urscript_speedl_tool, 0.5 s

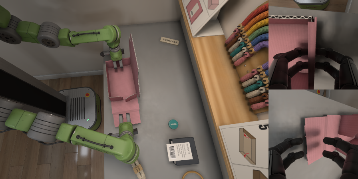R -62 756 86, -9 86 50, -15 -50 85, 45, tips 18 -30 131, 18 30 130, -18 30 131, -18 -31 130. L -122 778 464, 2 99 -11, -17 11 98, 5, tips 19 10 128, 18 -11 129, -18 -11 129, -18 10 129. Base. Camera 799, -2 94 35, 100 2 0

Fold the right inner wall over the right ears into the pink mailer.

speedl(in_tool([0.001, 0.042, 0.035, 0.00, 0.00, 0.00]), a=5) # right
rq_move(164) # right
set_thumb([0.000, 0.000, 0.000]) # right
set_index([0.000, 0.000, 0.000]) # right
set_middle([0.000, 0.000, 0.000]) # right
set_ring([0.000, 0.000, 0.000]) # right
speedl(in_tool([0.001, 0.003, 0.000, 0.12, -0.01, 0.00]), a=5) # left
rq_move(255) # left
set_thumb([0.000, 0.000, 0.000]) # left
set_index([0.000, 0.000, 0.000]) # left
set_middle([0.000, 0.000, 0.000]) # left
set_ring([0.000, 0.000, 0.000]) # left
set_base([0.000, 0.000, 0.000])
